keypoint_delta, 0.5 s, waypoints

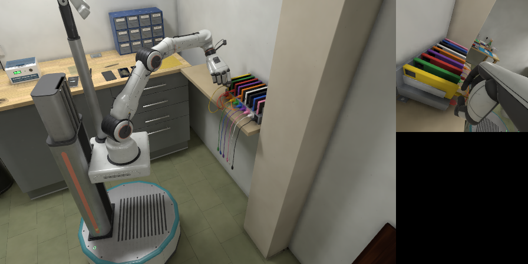R 153 738 1386, 21 98 0, 36 -7 -93, 8, tips 24 45 154, 25 87 156, 9 63 95, -14 58 84, -31 58 76. Base. Camera 1728, -1 61 79, 100 1 0

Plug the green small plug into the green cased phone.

R471479478500500503503499495t501499500i500503500m500500508r500500507l501499507 B500500500
